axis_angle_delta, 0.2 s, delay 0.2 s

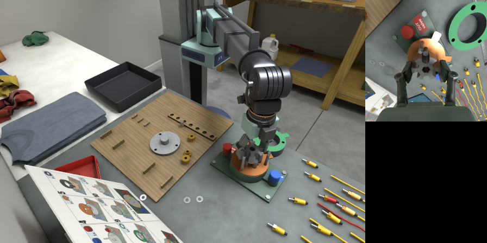R 619 -575 94, -1 0 -100, 50 87 0, 61. Camera 762 -977 581, -53 51 -68, 73 68 -6

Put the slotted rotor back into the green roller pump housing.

position: 0.0 0.0 -0.9; gripper: 5.2
